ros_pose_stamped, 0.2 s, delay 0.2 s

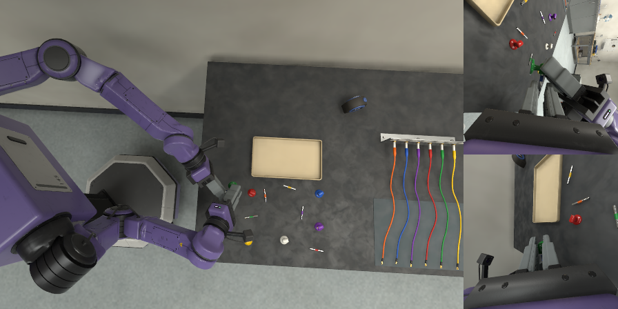R 447 -372 126, 76 29 -58, -32 -61 -72, 13. L 411 -346 123, -4 -84 -54, -27 -51 82, 16. Camera 420 -393 1009, 10 13 -99, 75 -67 -1
right_pose: {position: {x: 0.4465, y: -0.3719, z: 0.1264}, orientation: {x: -0.831, y: 0.318, z: -0.341, w: 0.305}}
right_gripper: {position: 0.0126}
left_pose: {position: {x: 0.4106, y: -0.3455, z: 0.1231}, orientation: {x: 0.868, y: -0.128, z: 0.048, w: 0.478}}
left_gripper: {position: 0.0159}

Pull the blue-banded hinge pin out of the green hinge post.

right_pose: {position: {x: 0.4466, y: -0.3722, z: 0.1266}, orientation: {x: -0.831, y: 0.318, z: -0.340, w: 0.305}}
right_gripper: {position: 0.0000}
left_pose: {position: {x: 0.4106, y: -0.3450, z: 0.1230}, orientation: {x: 0.867, y: -0.127, z: 0.049, w: 0.478}}
left_gripper: {position: 0.0000}
